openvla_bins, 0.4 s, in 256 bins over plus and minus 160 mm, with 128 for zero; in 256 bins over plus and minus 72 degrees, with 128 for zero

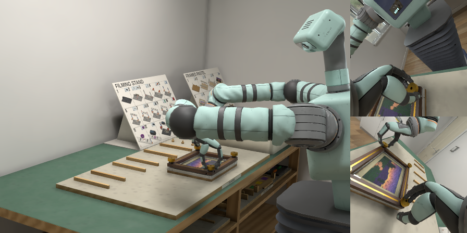R 102 99 1903, -5 98 20, -77 9 -64, 34, tips 13 16 105, 20 62 105, 5 62 105. L 117 163 1652, -4 98 21, -98 0 -19, 23, tips 17 -21 105, 19 -58 106, 4 -56 105. Base. Camera 560, 4 -98 -20

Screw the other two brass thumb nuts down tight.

128 128 128 128 128 128 111 128 128 128 129 127 128 128 128 128 129 129 128 129 87 120 106 126 132 128 129 126 128 128 124 128 128 128 128
